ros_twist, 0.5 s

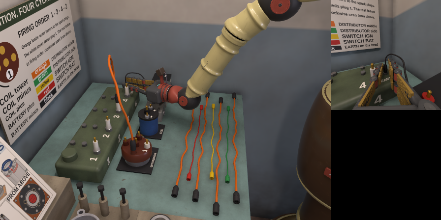R 432 -731 894, 29 -95 -11, -96 -29 2, 17. Base. Camera 969 185 1471, -51 -65 -55, -78 62 0

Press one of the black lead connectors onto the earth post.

twist: {linear: {x: -0.010, y: 0.028, z: 0.017}, angular: {x: 0.02, y: 0.00, z: -0.02}}
gripper: {position: 0.018}
cmd_vel: {linear: {x: 0.000, y: 0.000}, angular: {z: 0.000}}
